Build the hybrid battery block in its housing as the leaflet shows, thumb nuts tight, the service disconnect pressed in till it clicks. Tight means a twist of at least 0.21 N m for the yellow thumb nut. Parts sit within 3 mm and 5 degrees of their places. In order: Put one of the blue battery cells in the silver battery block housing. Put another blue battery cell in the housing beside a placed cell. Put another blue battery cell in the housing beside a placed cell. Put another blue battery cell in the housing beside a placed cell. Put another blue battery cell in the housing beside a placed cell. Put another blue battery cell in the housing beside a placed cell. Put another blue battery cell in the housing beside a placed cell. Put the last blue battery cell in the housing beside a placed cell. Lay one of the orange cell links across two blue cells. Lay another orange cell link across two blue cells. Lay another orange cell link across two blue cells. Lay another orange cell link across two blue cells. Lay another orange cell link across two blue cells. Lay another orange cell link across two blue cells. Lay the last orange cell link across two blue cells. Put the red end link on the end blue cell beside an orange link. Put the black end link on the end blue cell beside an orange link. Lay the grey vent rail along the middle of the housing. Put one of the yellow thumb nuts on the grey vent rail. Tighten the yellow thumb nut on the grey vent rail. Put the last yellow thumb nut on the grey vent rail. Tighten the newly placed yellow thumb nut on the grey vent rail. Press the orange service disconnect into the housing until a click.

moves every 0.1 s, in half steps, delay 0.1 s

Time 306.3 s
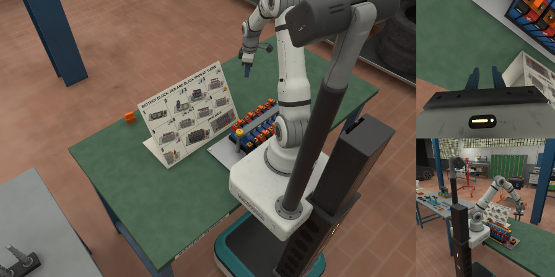C550 R543741554501600500480500402029e559620487

R364520556500466502500
R360520532500466502500
R355520509502468500500
R356520484502472500500
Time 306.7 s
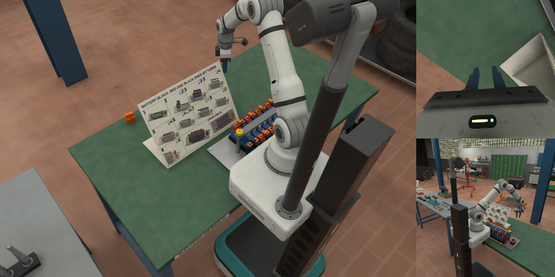C550 R517745566500600499504499400029e545632496

R358520465500474502500
R365522447500474502500
R367522437500476502500
R368520431500478502500
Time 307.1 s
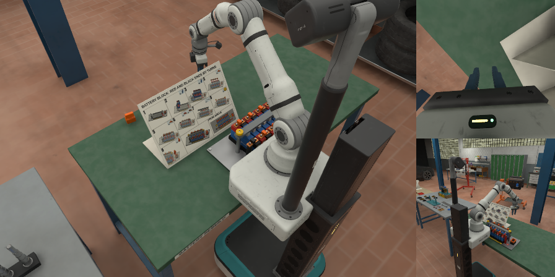C550 R485750558501600500526500403029e526640493

R369520428500480502500
R371520428500482500500
R371520428500484500500
R369520428498488502500
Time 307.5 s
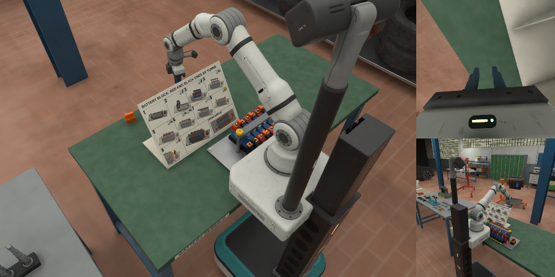C550 R462754546501600500537500407029e515645488

R369522428498490502500
R369522426500490502500
R369522426500492500500
R378518431500494500500
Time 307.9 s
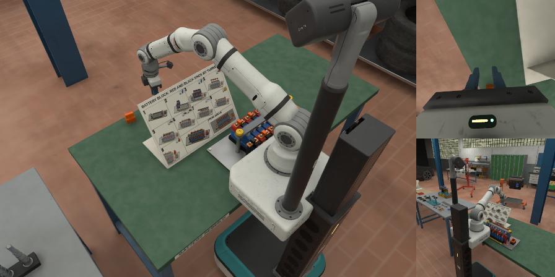C550 R432758529500600500545500411029e497659480

R390518438
R415514454500498502500
R440510467
R466504482
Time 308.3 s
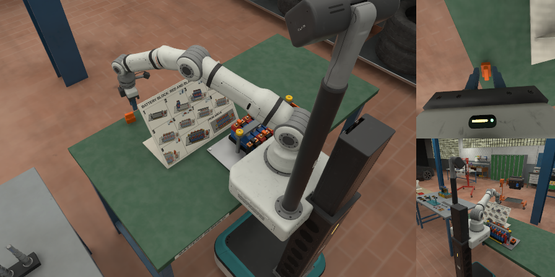C550 R413762519501600500547500412029e489671475

R482502489
R491500496
hold
hold
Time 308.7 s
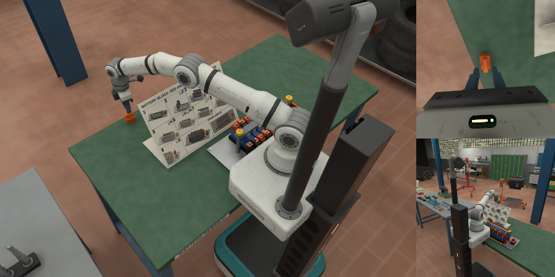C550 R408762516500600500547500412029e486676474

hold
R502508502
R502520502
R502536500
R500544500
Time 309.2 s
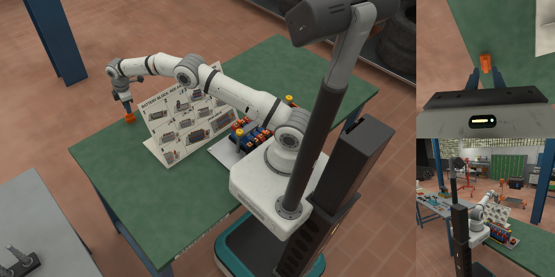C550 R408764516500600500547500412029e486677474

R500542500
R500530500
R500518500
R500510500
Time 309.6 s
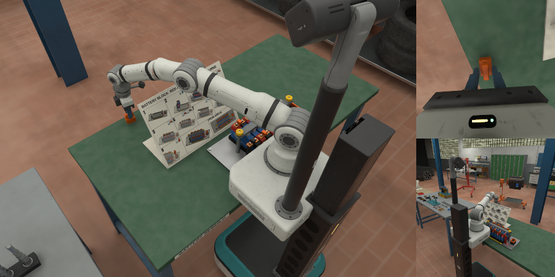C550 R408772516500600500547500412029e485682474

hold
hold
hold
R500500500500500500477
hold
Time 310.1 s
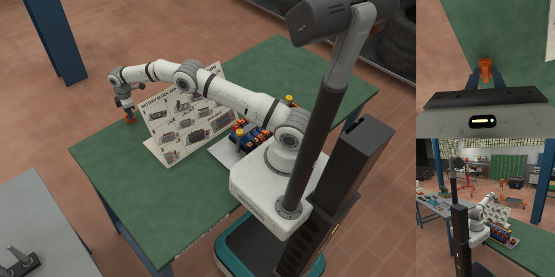C550 R408773516500600500547500412029e485683474

hold
hold
hold
hold
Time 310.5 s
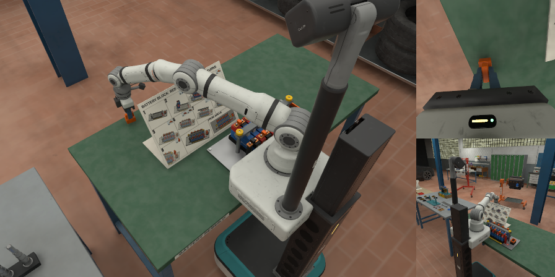C550 R408773516500600500547500412013e485683474

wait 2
R500486500
R504472501
R527460513
R557456529
R590458551500502500500
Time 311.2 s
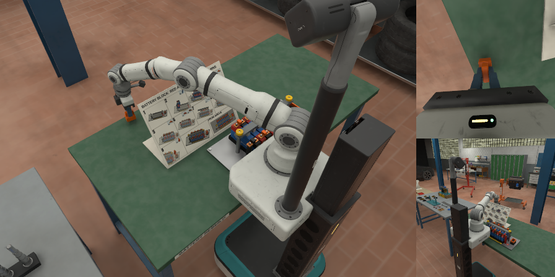C550 R410769517500600500547500412013e486678475

R611462564500504500500
R624468571500506500500
R627472573500506500500
R627476573500508498500
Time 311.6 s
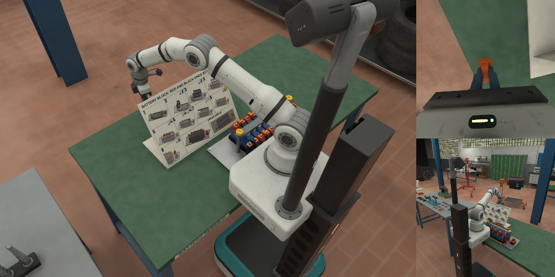C550 R430762529499600500545501411013e497659481

R626478571500508498500
R626478571500510498500
R626480571500514500500
R624480571500516500500
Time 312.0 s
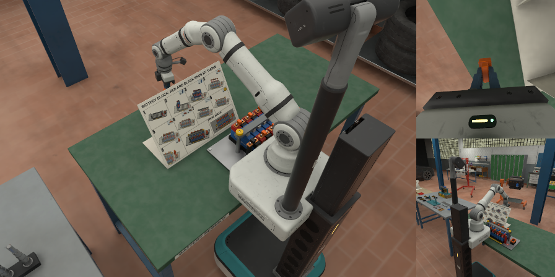C550 R456757543500600500540500408013e511648488

R624482571500516498500
R627482573500518498500
R626484571500520500500
R627484566500522500500
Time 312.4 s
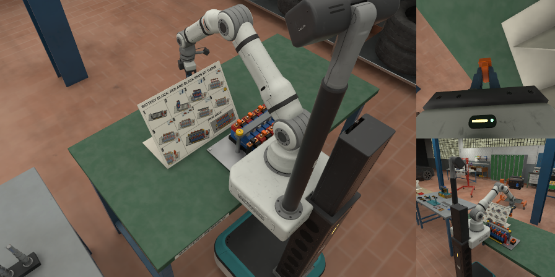C550 R481754558500600500529500404013e525643495

R628484560502522498500
R634484547502524498500
R638486529500526500500
R641484511500528500500
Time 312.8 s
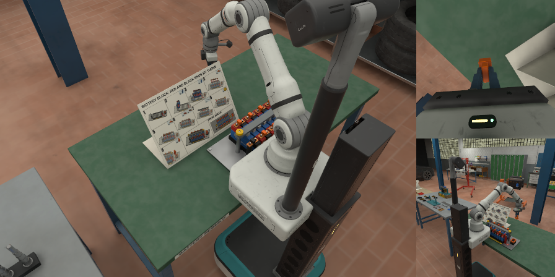C550 R507751570500600500514500401013e539639500

R641484490500530498500
R636484469500530498500
R633486451500532498500
R628486436500534500500
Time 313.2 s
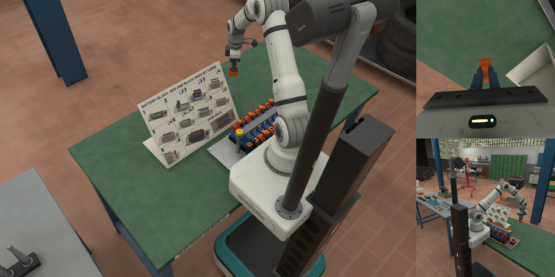C550 R535748569500600500493500400013e554631498

R624486424500536500500
R620488417500538498500
R618490415500540498500
R615490414498542498500
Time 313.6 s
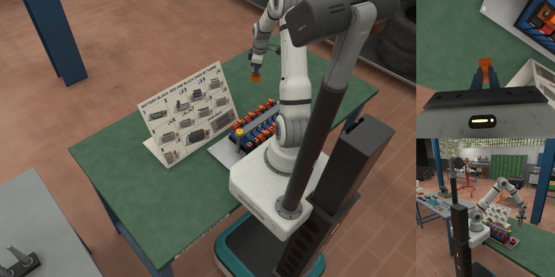C550 R564746552500600500466500406013e569619486

R615492414498544498500
R615496414500544498500
R612500418500544498500
R598504427500540500500
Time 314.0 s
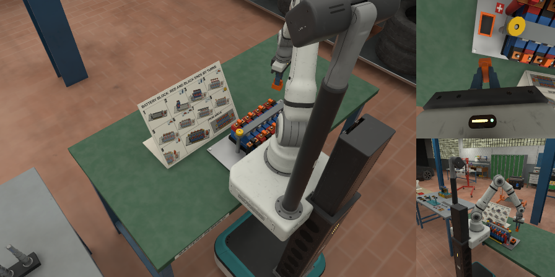C550 R584744537500600500442500418013e578614478

R578514442498532500500
R548534464498520498500
R521552482498510498500
R502556491500504498500
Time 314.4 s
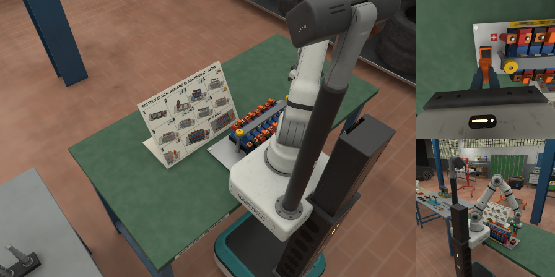C550 R600748525499600500425499433013e586613474

R497546495
R497530496
R498518500
R500510500
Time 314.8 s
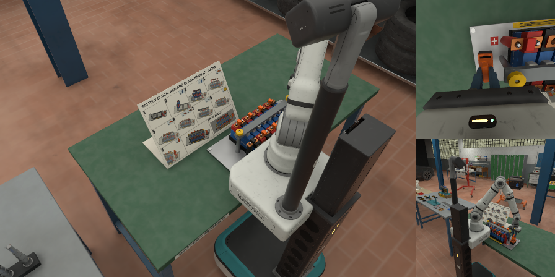C550 R600757524500600500424500435013e588617481

hold
hold
hold
hold
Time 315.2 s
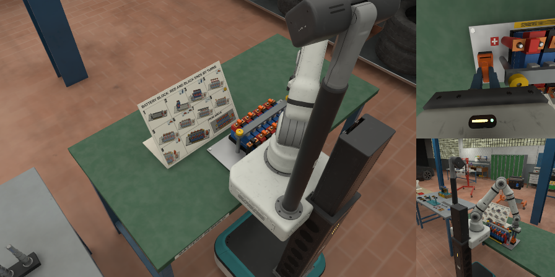C550 R600759524500600500424500435013e588618482

R498502500
R498506500
R498510500
R500512500
R500512500
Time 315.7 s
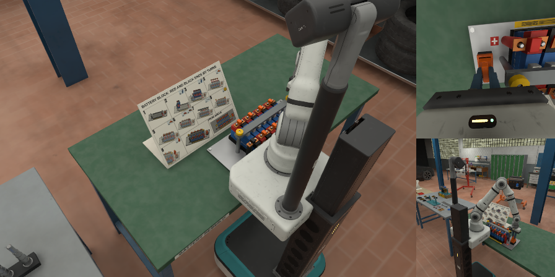C550 R600760524500600500424500435013e588619484

R500512500
R500512500
R500512500
R500512500502502502500
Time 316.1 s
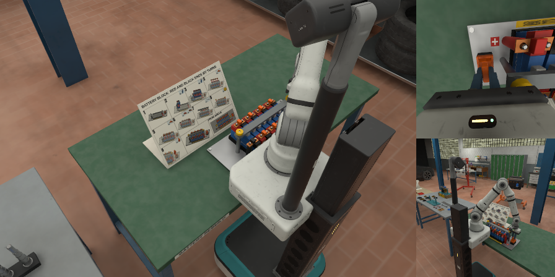C550 R600762524500600500424500435013e589620485

R500510500
R500506500500500500500
hold
hold
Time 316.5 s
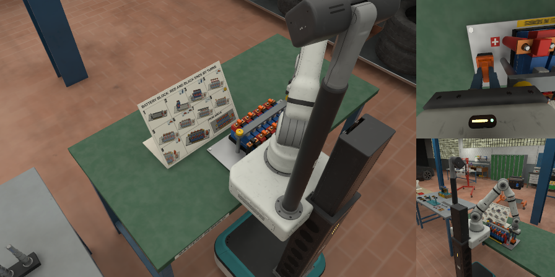C550 R600764524500600500424500435013e589621486

R500500500
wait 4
R500500500500500500514
R500502500500500500508
hold
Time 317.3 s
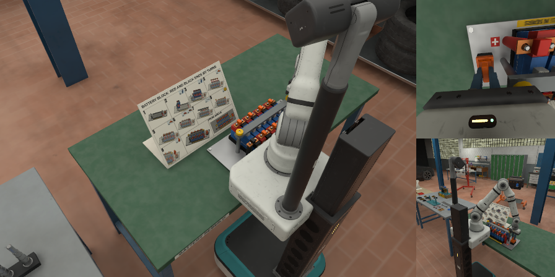C550 R600764524500600500424500435013e589621486

hold
hold
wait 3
R500488500
R500472500
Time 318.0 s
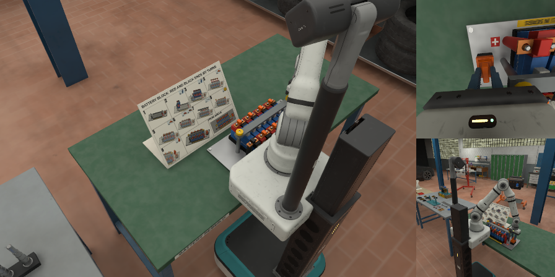C550 R600764524500600500424500435021e589620486

R500444500
R500420500
R498398500
R498388500500500500539
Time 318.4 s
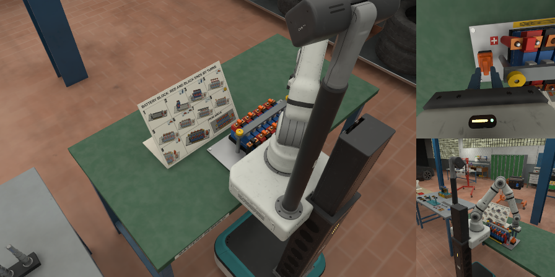C550 R600754524500600501424500435021e587615478

R500388502
R500398502
R500424502
R500454500
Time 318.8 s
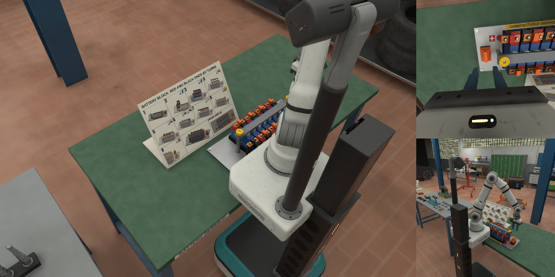C550 R600732524500600501424501435037e582606461

R500480500
hold
hold
hold
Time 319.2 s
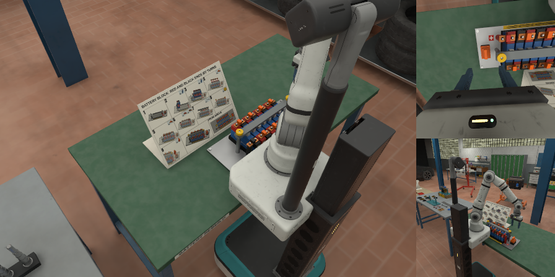C550 R600726524500600501424500435060e581605457

hold
hold
hold
hold
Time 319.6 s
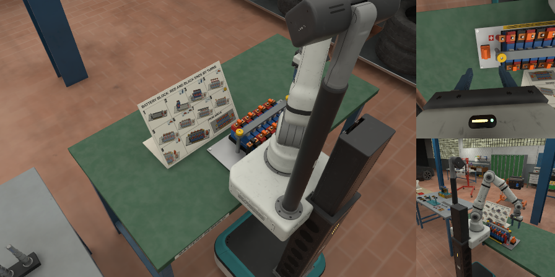C550 R600726524500600500424500435060e581605457

hold
hold
hold
hold
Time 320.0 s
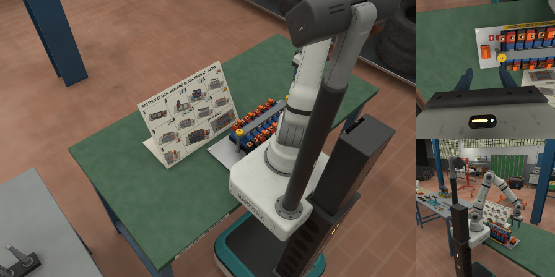C550 R600726524500600500424500435060e581605457

done
